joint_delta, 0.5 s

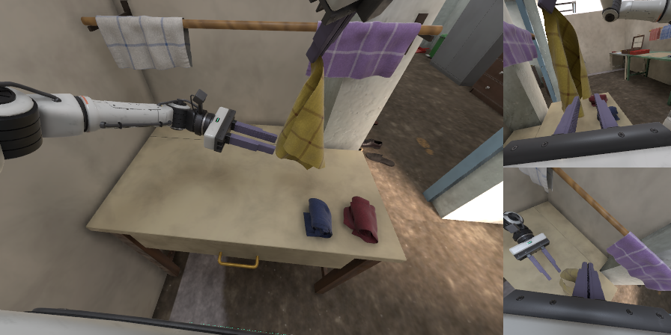R joints 103 27 -68 91 75 -93 -156, 584 -78 1224, 58 17 -80, 54 -81 22, 2. L joints 90 30 -120 67 15 59 65, 537 -6 1017, -9 -97 -21, -100 10 0, 36. Torso joints 391. Base. Head 6 49. Camera 148 8 1357, 66 7 -75, 10 -100 0

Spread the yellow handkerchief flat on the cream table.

R500500500500500500499498 L491490509505504483494500 B500500500
